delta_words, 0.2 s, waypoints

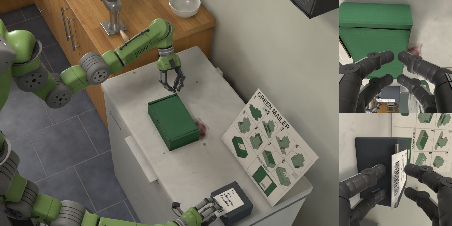R 197 1546 778, 78 25 58, 20 -97 16, 23, tips 18 -20 146, 18 20 146, -18 20 146, -18 -20 146. L 53 1482 1293, 22 86 -45, 90 0 44, 3, tips 19 10 146, 18 -9 147, -18 -10 147, -18 10 147. Base. Camera 1623, 2 79 62, 100 -2 0

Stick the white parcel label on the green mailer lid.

R near 1 close 2t500502500i500498500m500498500r500502500 L right 0 open 1t500500500i500500500m500500500r500501500 B500500500
